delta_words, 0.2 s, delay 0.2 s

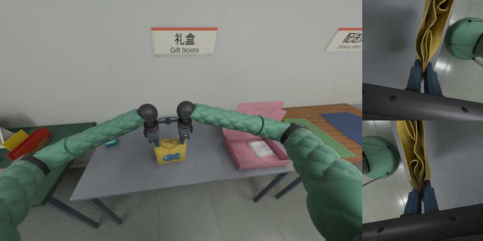R 6 516 458, -9 100 -1, -14 0 99, 6. L -129 519 440, 9 100 1, 14 0 -99, 7. Base. Camera 819, 0 62 78, 100 0 0

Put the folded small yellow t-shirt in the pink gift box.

R right 2 tipaway 0 close 2 L right 2 tipaway 0 close 2 B501442500
